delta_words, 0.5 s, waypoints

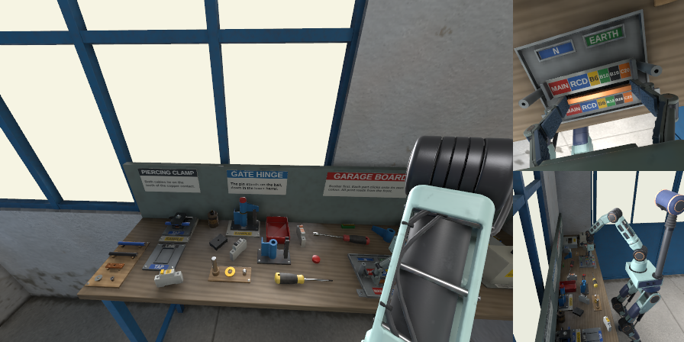R 473 623 380, 0 100 0, 100 0 -4, 119. Base. Camera 1505, 0 47 89, 100 0 0

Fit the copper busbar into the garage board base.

R down 5 tipaway 0 close 3 B500500500
